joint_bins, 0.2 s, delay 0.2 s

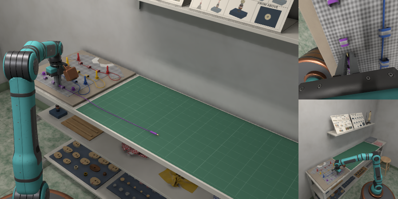R joints -52 10 101 0 69 130, 479 539 35, 0 0 -100, 98 21 0, 9. Base. Camera -240 -1155 1054, 54 65 -53, 78 -62 4

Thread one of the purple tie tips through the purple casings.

128 128 128 129 128 128 43 128 128 128
